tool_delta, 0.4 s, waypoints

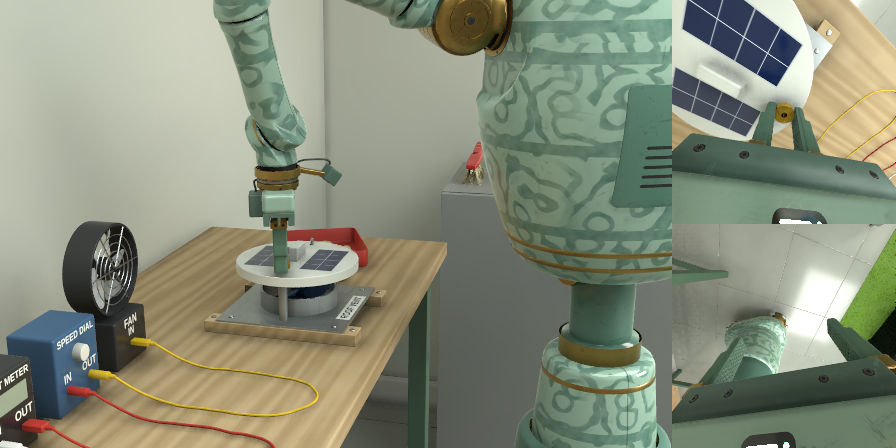R 601 554 1762, 0 100 0, 97 0 25, 110. L -91 427 1329, 1 100 0, 6 0 -100, 23. Base. Camera 545, 0 27 96, 100 1 0

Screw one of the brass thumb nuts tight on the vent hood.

R500500500 L501500500500500610477 B500500500
